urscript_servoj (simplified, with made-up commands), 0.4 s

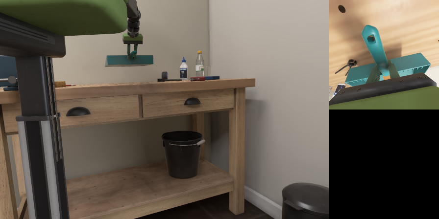R joints -87 196 14 -61 -27, 36 856 1160, -19 49 -85, -94 -35 1, 26. Torso joints 883. Camera 290 -577 1031, -4 99 -14, 100 4 -4
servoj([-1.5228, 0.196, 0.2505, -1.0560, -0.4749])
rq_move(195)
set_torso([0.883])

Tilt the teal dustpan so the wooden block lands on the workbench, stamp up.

rq_move(255)
set_torso([0.931])
